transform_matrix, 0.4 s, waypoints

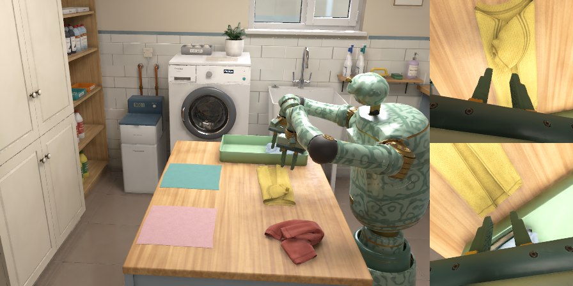R 478 -150 109, 17 0 -98, 91 -38 16, 30. L 455 73 121, 9 -1 -100, 92 -39 9, 30. Base. Camera 663 1557 778, 5 -93 -36, -100 -6 1
right matrix: 0.369 0.913 0.173 0.478 0.927 -0.375 0.004 -0.150 0.069 0.159 -0.985 0.109; gripper: 0.030
left matrix: 0.385 0.919 0.091 0.455 0.923 -0.385 -0.010 0.073 0.025 0.088 -0.996 0.121; gripper: 0.030
base: 0.000 0.000 0.000

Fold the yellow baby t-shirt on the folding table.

right matrix: 0.369 0.913 0.173 0.478 0.927 -0.376 0.009 -0.153 0.073 0.157 -0.985 0.109
left matrix: 0.385 0.918 0.091 0.454 0.922 -0.386 -0.006 0.069 0.030 0.086 -0.996 0.121
base: 0.000 -0.050 0.000
